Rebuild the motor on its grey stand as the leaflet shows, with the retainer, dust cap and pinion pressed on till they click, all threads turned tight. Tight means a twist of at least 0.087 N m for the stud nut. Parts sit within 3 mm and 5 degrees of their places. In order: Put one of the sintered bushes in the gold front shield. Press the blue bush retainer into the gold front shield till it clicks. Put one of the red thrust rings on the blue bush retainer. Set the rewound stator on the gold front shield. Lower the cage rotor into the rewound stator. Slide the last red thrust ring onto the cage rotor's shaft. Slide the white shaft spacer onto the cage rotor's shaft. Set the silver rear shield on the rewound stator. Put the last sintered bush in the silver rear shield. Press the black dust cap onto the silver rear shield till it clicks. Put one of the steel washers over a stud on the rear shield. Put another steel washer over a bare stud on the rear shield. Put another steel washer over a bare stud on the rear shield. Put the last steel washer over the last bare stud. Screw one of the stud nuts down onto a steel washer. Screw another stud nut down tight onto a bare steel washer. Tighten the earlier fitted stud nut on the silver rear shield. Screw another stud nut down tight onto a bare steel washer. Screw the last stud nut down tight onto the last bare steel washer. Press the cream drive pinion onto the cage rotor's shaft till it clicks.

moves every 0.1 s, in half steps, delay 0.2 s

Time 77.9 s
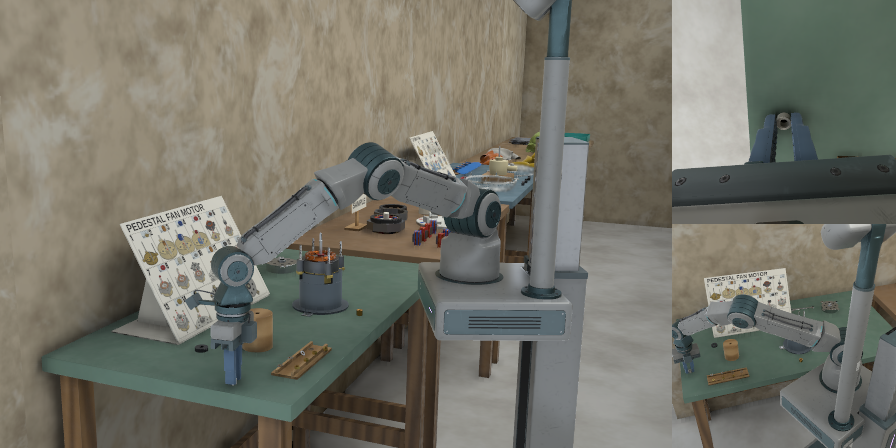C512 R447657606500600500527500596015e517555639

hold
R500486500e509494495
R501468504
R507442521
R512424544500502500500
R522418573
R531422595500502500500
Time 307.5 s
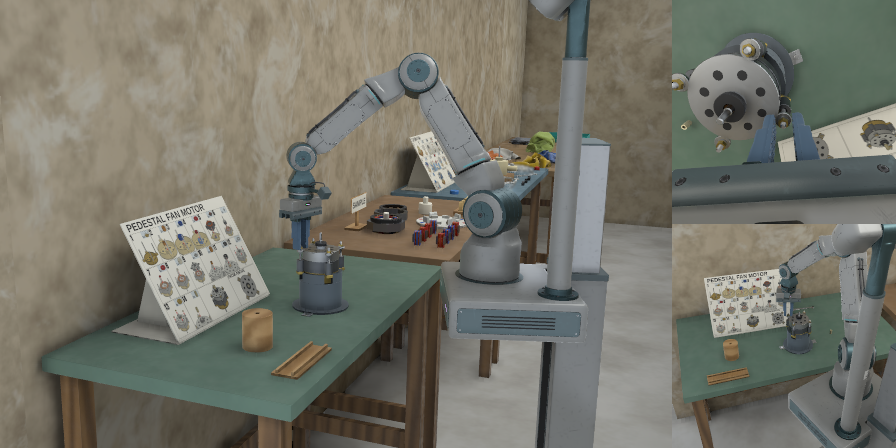C512 R476618725500600500435500424010e548509732

R499500503500508500500
R499500503500544500500
R499500503500586500500
R499500503500608500500
R499500503500612500500
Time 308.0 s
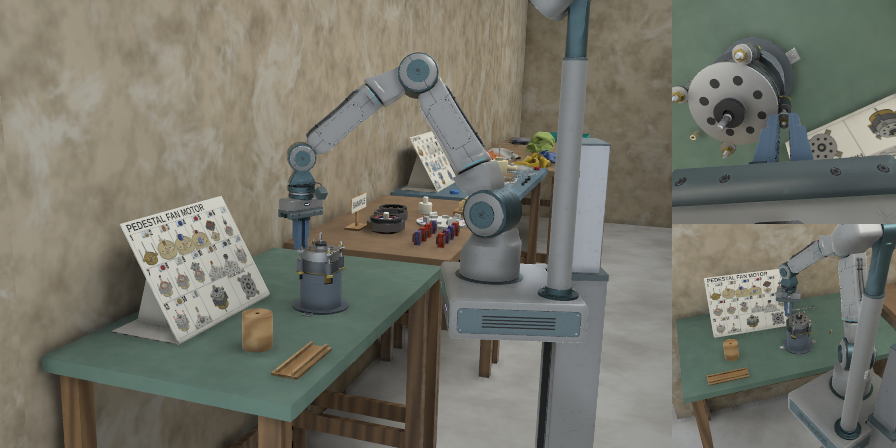C512 R476618725500600500415500447010e547508730

R499500503500610500500
R499500503500610500500
R501500504500610500500
R501500504500610500500
R501500504499610498500
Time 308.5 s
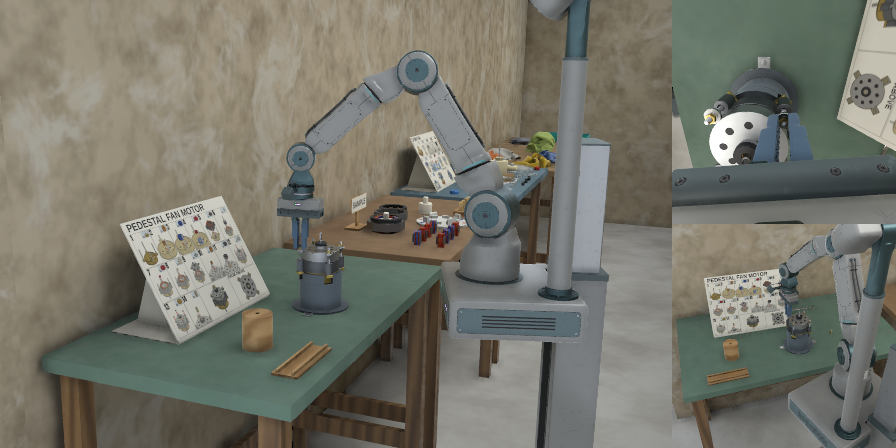C512 R476618725500600499410500544010e546506722

R501500504499610498500
R501500502500610500500
R503500501500610500500
R503500501499610498500
R503500501499610498500
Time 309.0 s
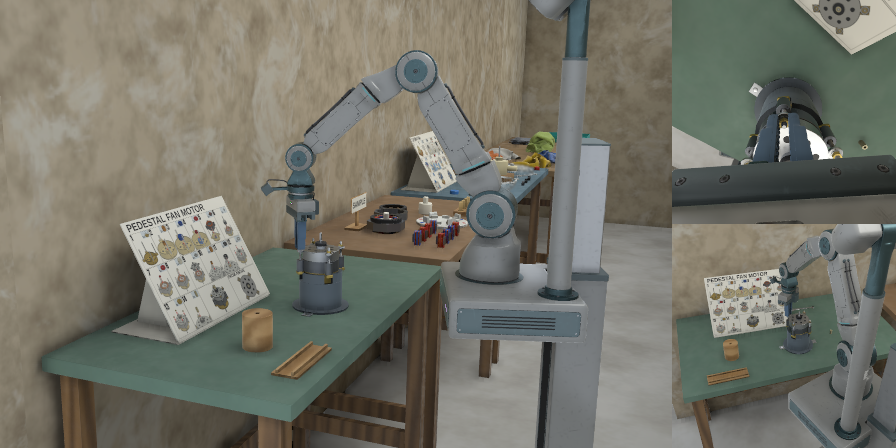C512 R476618725500600499489501599010e545506715

R503500501500610500500
R503500501500610500500
R503500501499610498500
R503500501497610499500
R502500499500610500500
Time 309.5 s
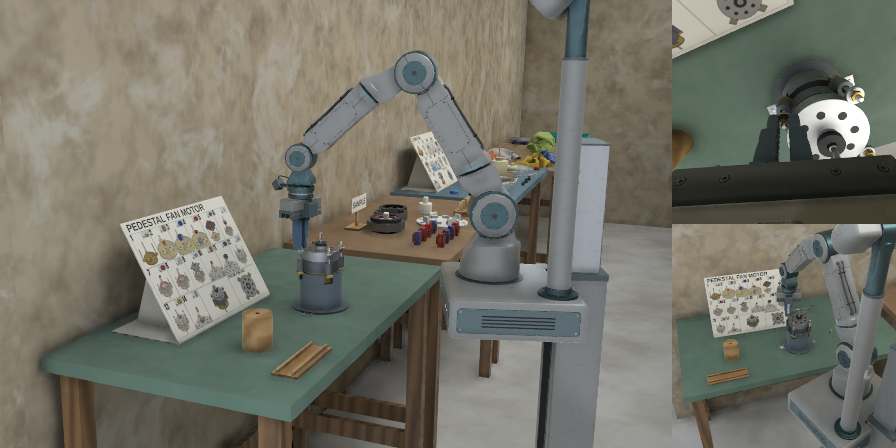C512 R476618726500600499578500562010e544506709

R500500500500610500500
R500500500500610500500
R500500500498610501500
R500500500500610500500
R500500500500608500500
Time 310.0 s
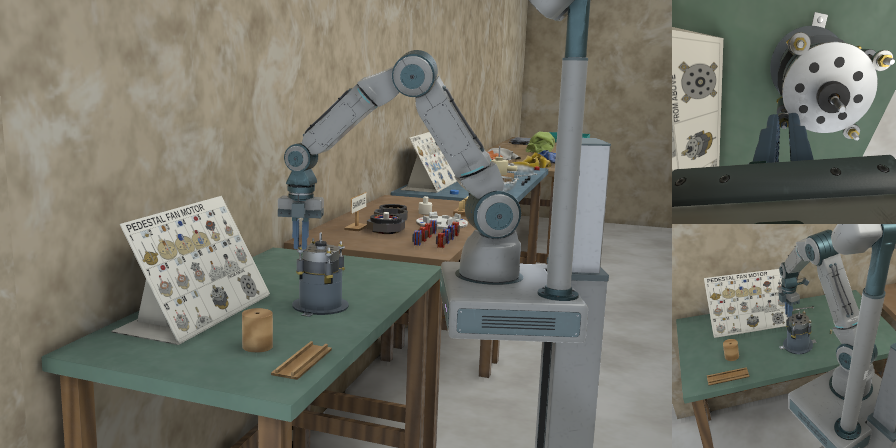C512 R476618726500600499594500467010e542507702

R500500500500608500500
R498500501500602500500
R498500501500566500500
hold
R498500501501504502500
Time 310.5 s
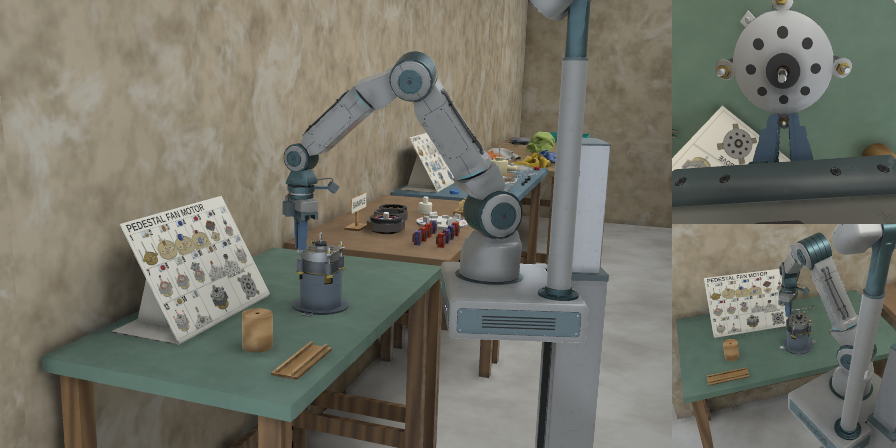C512 R476618726501600500535499406010e541508695

hold
hold
R498500501500498500510
hold
hold
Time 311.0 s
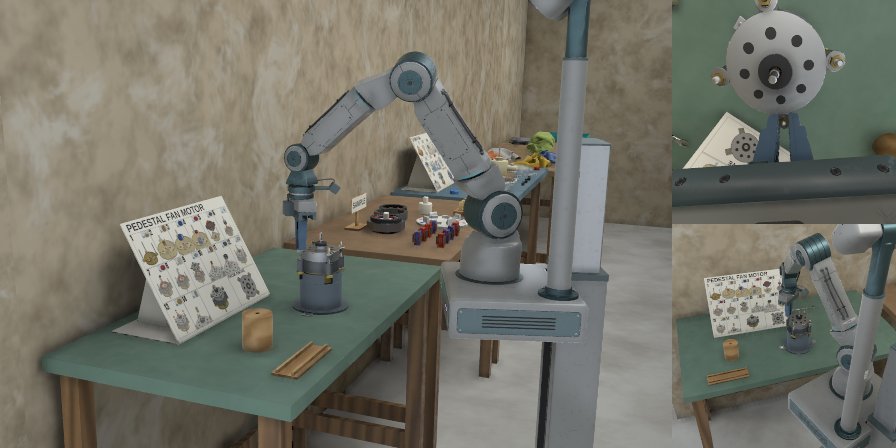C512 R476618726500600500532500405010e541508694

hold
R501500502500492500500
R501500502500454500500
R500500500500414500500
R502500499500394500500
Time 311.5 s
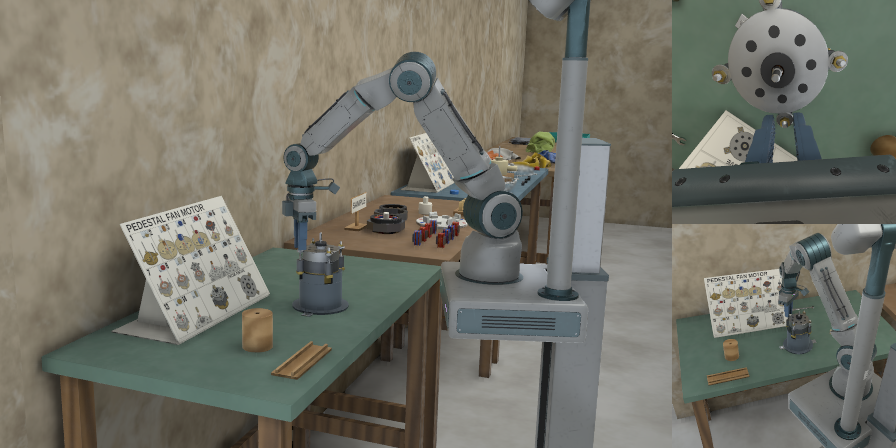C512 R476618726500600500545500411020e541508696

R500500500500390500500
R500498500500390500500
R500498500500390500500
R500500500500392500500
R500500500500392500500
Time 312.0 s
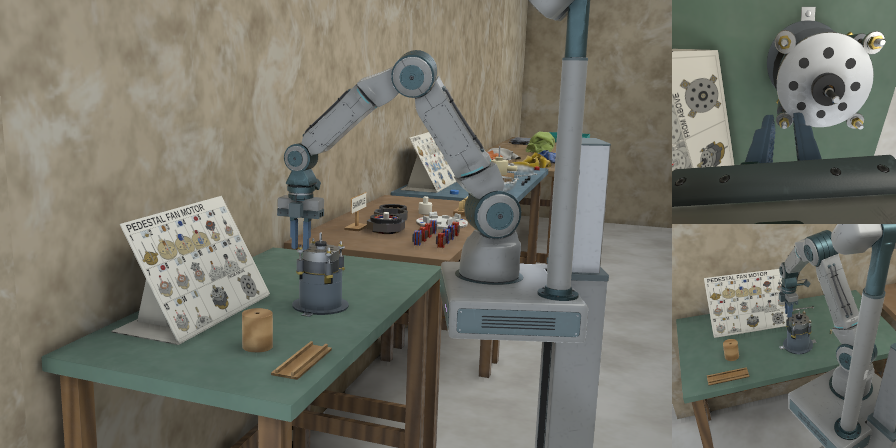C512 R476618726500600499599500489020e543506703

R500500500500390500500
R500500500501390502500
R500500500501390502500
R500498500502390499500
R500498500502390499500
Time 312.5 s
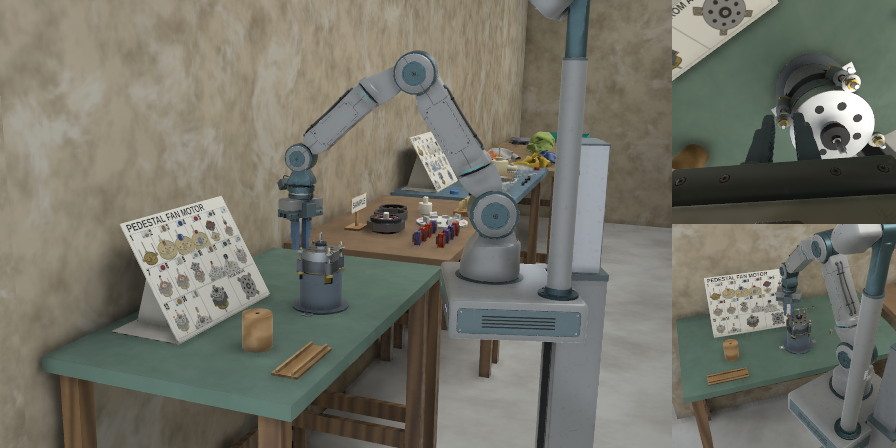C512 R476618726500600499563501578020e544506710

R500500500502390499500
R500500500500390500500
R500500500500392500500
R500500500500392500500e504502532
R502500499502390499500
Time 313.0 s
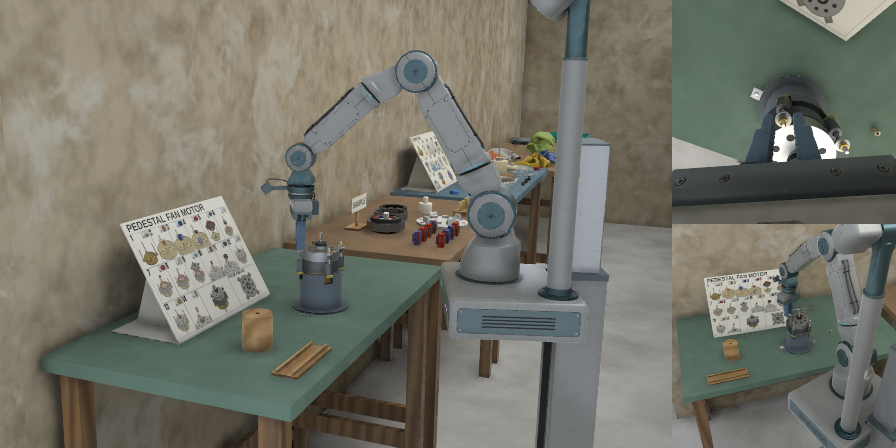C512 R476618726500600499468501595020e545506716

R500500500502390499500
R500500500500390500500
R500500500500390500500
R501500502500390500500
R500500500500390500500
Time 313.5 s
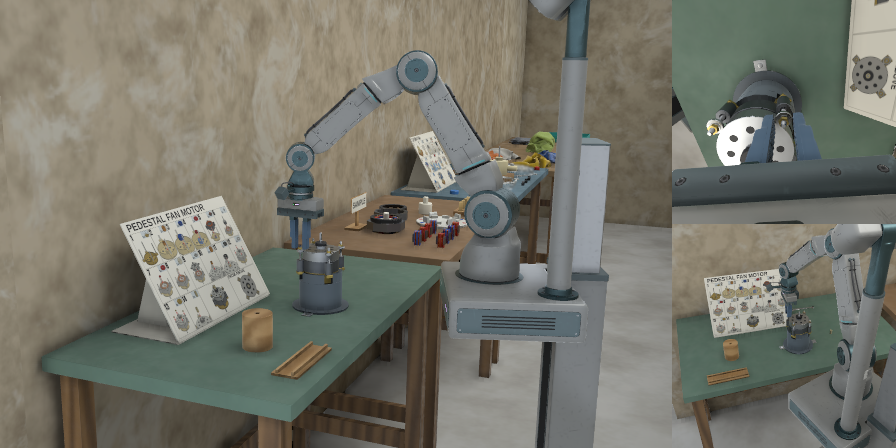C512 R476618726501600500403501523020e546507724

R500500500501392502500
R500500500501392502500
R500500500502398499500
R500500500502434499500
hold
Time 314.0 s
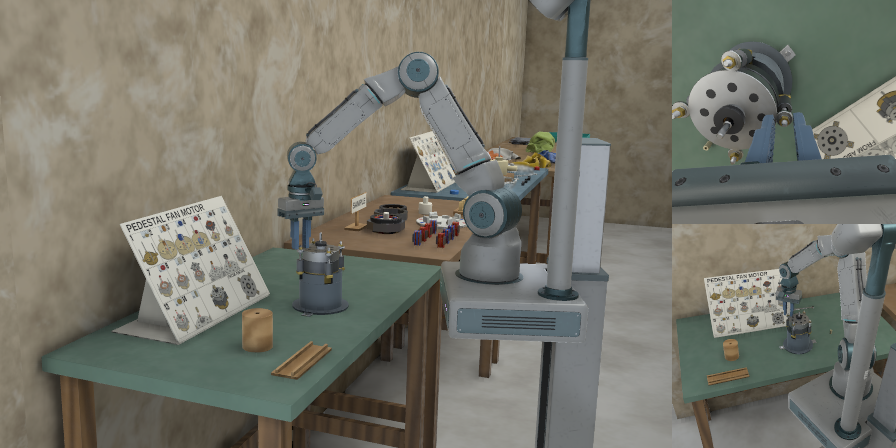C512 R476618726500600500427500432020e547508732

hold
hold
R500500500498500501489
hold
R500500500500500500500
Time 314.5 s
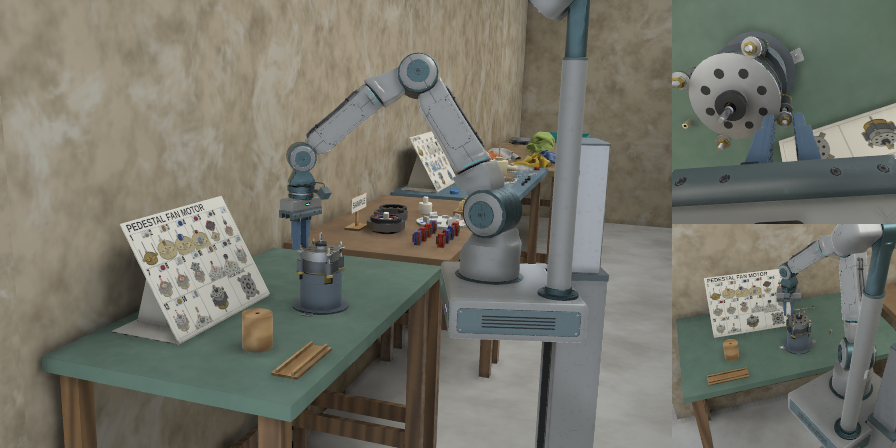C512 R476618726500600500435500424020e548508733

hold
R500500500500508500500
R500500500500544500500
R500500500500586500500
R500500500500606500500
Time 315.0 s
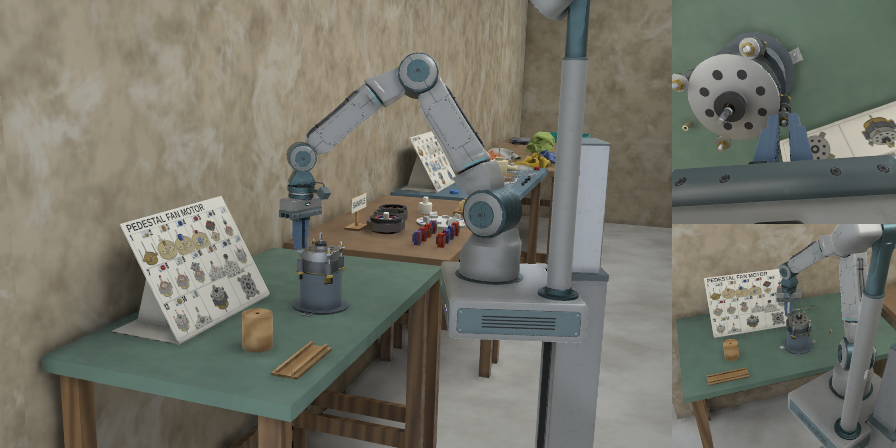C512 R476618725500600500426500433010e547508731

R500500500498610501500
R500500500498610501500
R500500500500610500500
R500500500500610500500
R500500500501610502500
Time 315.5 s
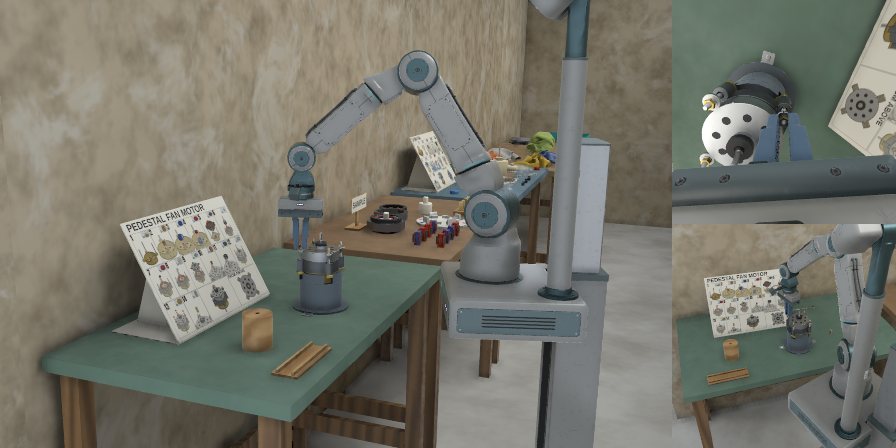C512 R476618725500600500403500525010e546506723

R500500500501608502500
R500500500500608500500
R500500500498610501500
R500500500498610501500
R498500501500610500500
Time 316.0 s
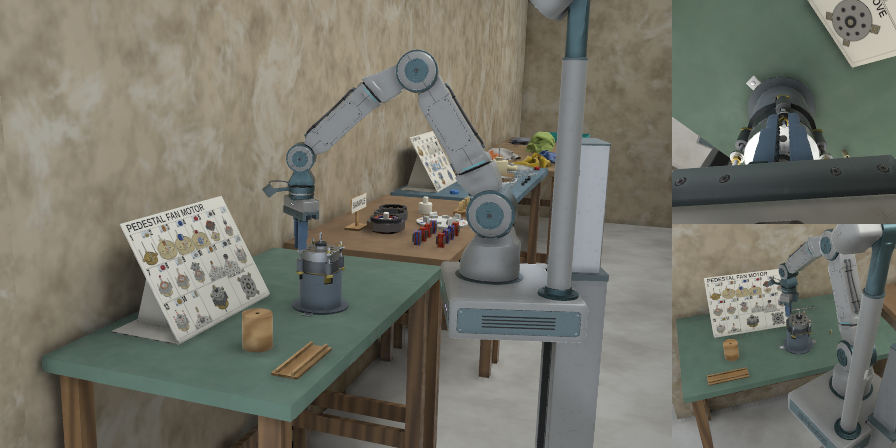C512 R476618725500600501470499595010e545506716

R500500500500610500500
R500500500501610502500
R500500500499610503500
R500500500499610503500
R500500500500610500500
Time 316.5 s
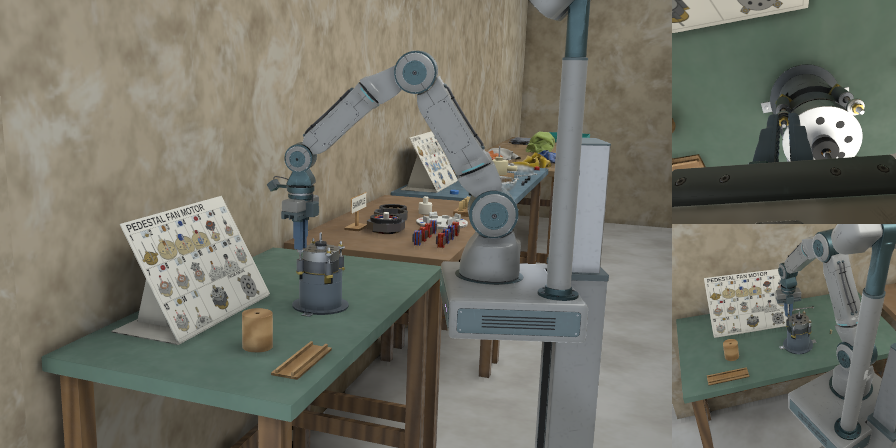C512 R476618725500600501564499576010e544506709

R500500500500610500500
R500500500501610502500
R500500500499608503500
R500500500498608501500
R500500500500610500500
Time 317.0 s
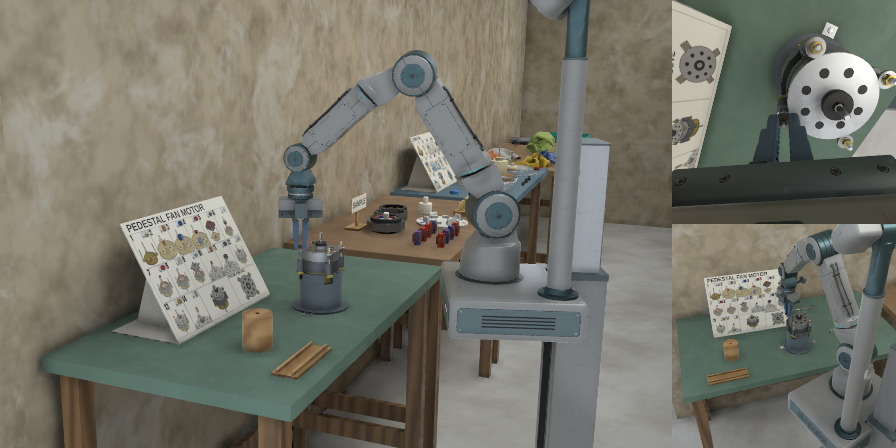C512 R476618725501600501599499486010e542506703

R500500500501610502500
R500500500501610502500
R500500500500602500500
R500500500500564500500
R500500500500524500500
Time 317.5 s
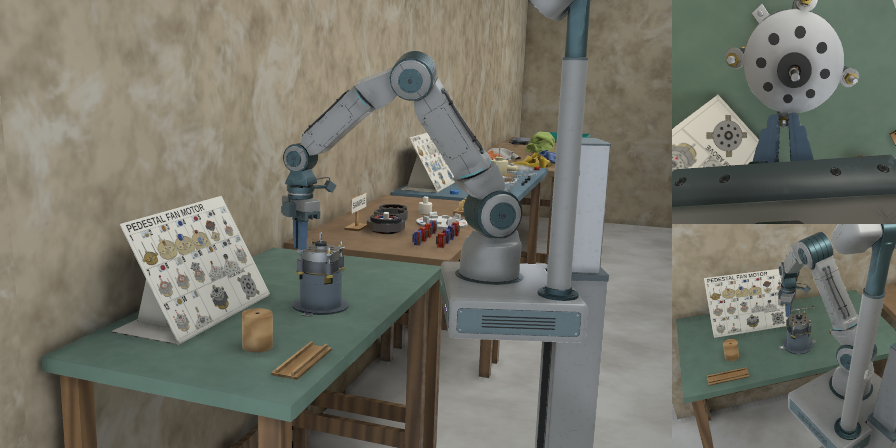C512 R476618725501600500543500410010e540508695

hold
hold
R500500500501500502510
hold
hold
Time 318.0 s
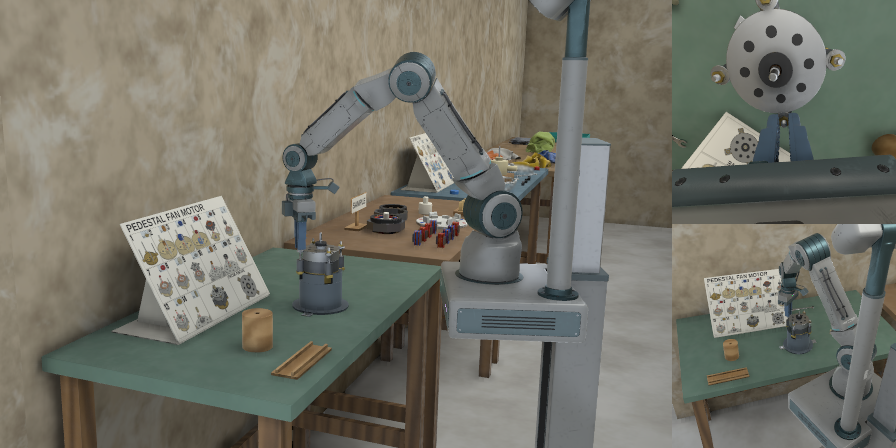C512 R476618725501600500533500406020e540508694

hold
R500500500499492498500
R502500499499454498500
R501500502500414500500
R501500502500394500500
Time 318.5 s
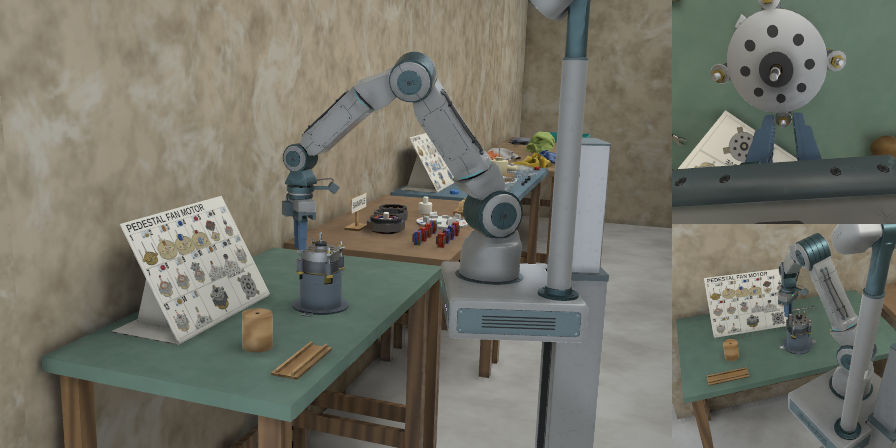C512 R476618725501600500545500411020e540508695

R500500500502390499500
R499500498502390499500
R500500500499390498500
R501500502499392498500
R500500500500392500500
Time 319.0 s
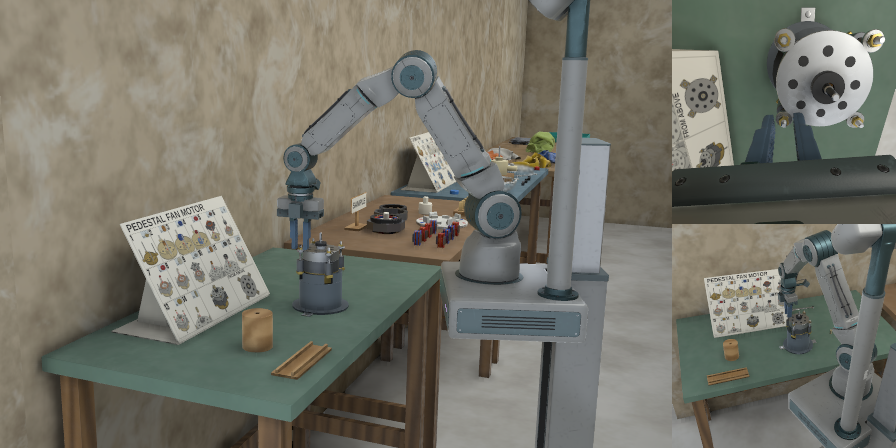C512 R476618725501600501599499489020e542506703

R499500498500390500500
R500498500501390497500
R501500502501390497500
R500500500500390500500
R500500500500390500500
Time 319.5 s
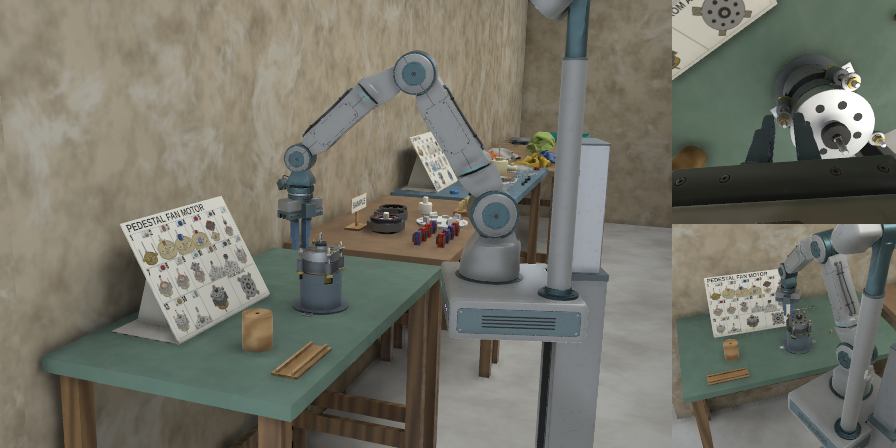C512 R476618725501600501563499578020e544506709

R500500500502390499500
R500500500502390499500
R500498500499392498500
R500500500499392498500
R500500500502390499500e505504534
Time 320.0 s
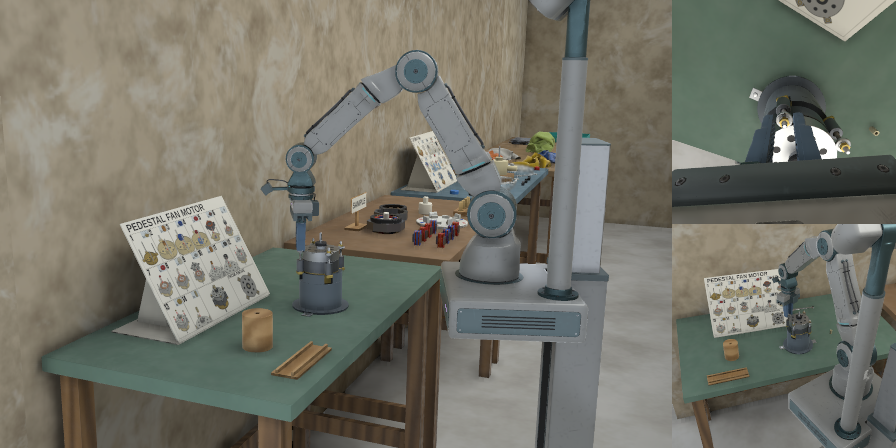C512 R476618725500600501468499595020e545506716

R500500500502390499500
R500500500500390500500
R500500500499390498500
R500500500499390498500
R500500500500392500500
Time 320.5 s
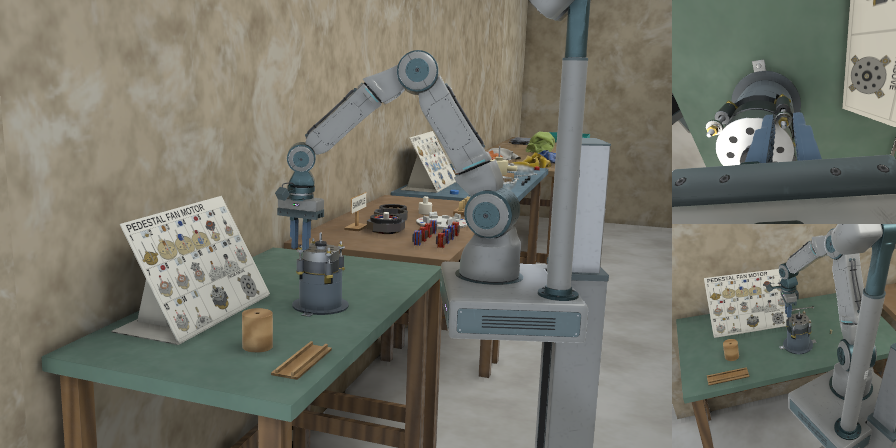C512 R476618725500600500403500523020e546507724

R500500500500392500500
R500500500502390499500
R500500500502398499500
R500500500500434500500
hold
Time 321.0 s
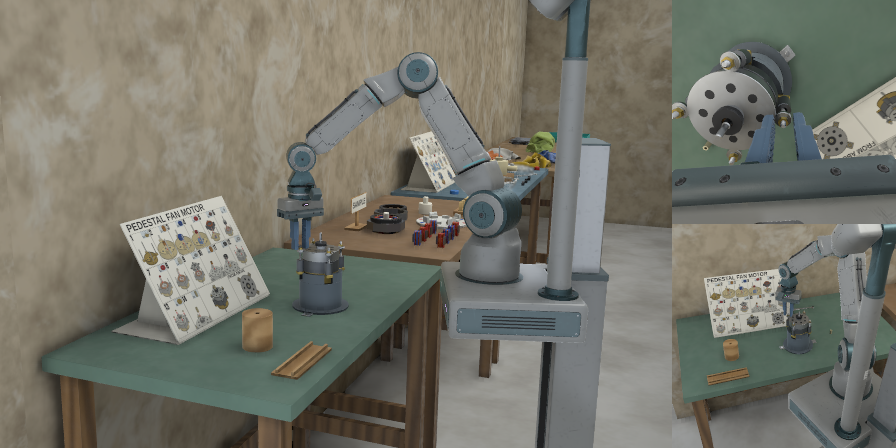C512 R476618725500600500427501432020e547509732

hold
hold
R500500500500500500489
hold
R499500498
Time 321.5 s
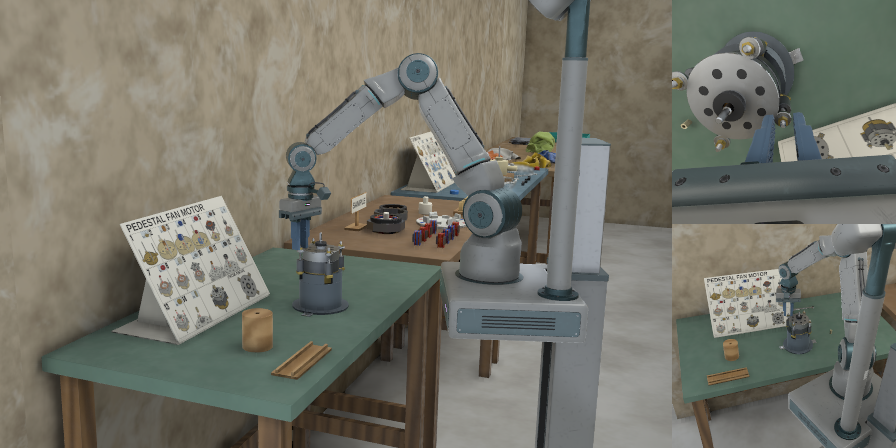C512 R476618725500600500435500424010e547509733

hold
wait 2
R499500498500548500495
R499500498498594501495
R499500498498612501495
R499500498498614501500
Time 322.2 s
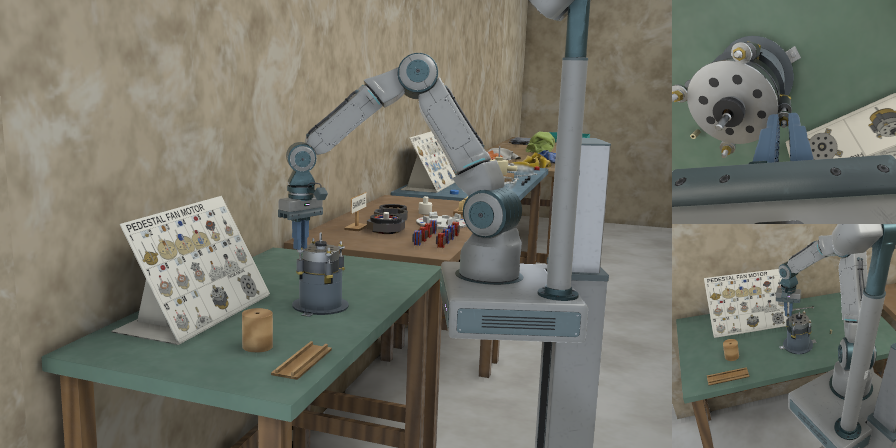C512 R476618725500600500414500449009e547508730

R499500498500614500500
R499500498500614500500
R499500498498614501500
R499500498499614503500
R499500498499614503500
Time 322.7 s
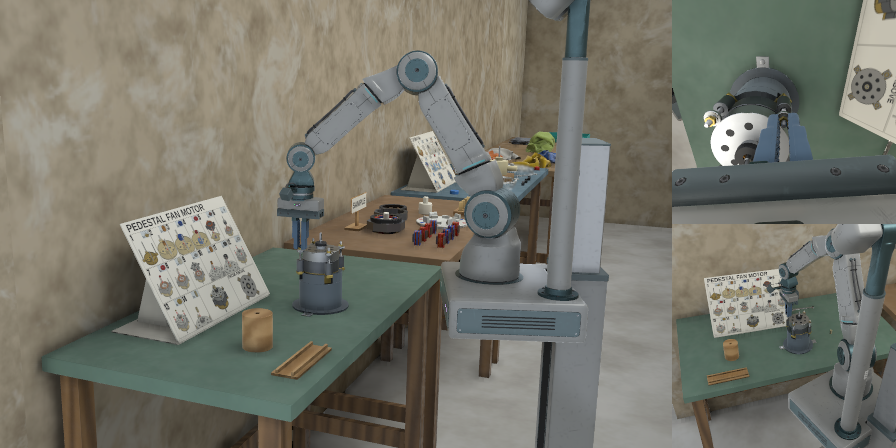C512 R476618725500600500413500549009e546506722

R499502498500614500500
R499502498500612500500
R500502500498612501500
R500502500498614501500
R500502500498614501500
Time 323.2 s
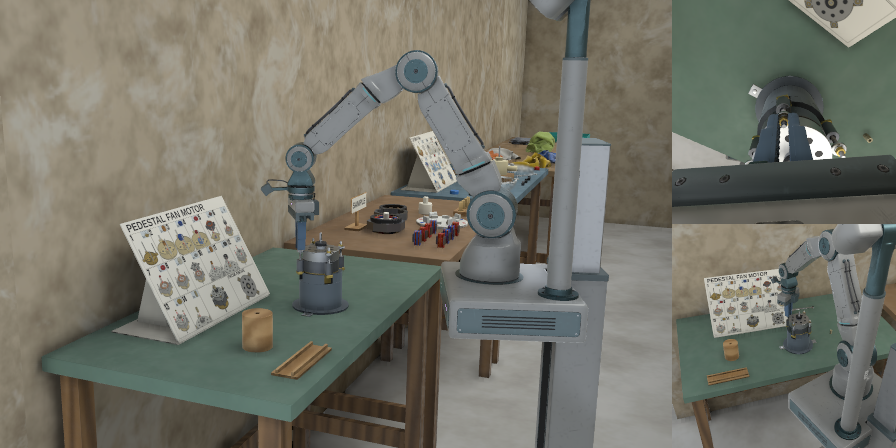C512 R476618725500600500497500600009e545506715

R500502500500614500500
R500502500500614500500
R500502500498614501500
R500502500499610503500
R500502500501592502500
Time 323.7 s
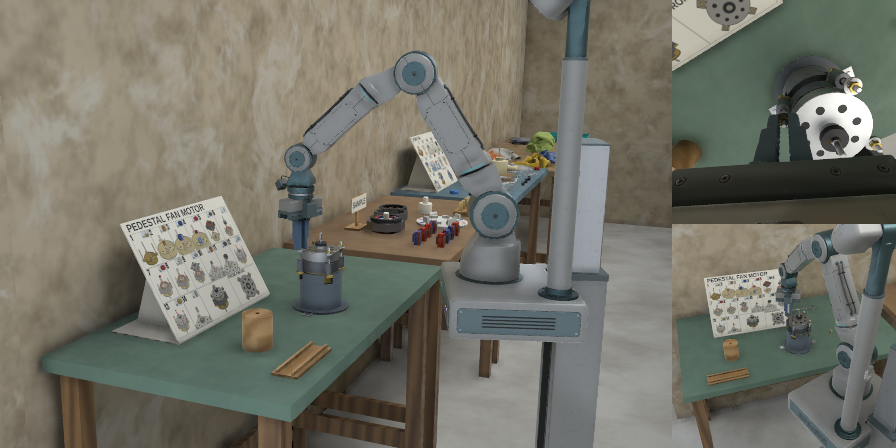C512 R476618725501600500585499552009e543506708

R500502500500570500500
R500500500500558500500
R500500500500556500500
R500500500498558501500
R500500500498556501500
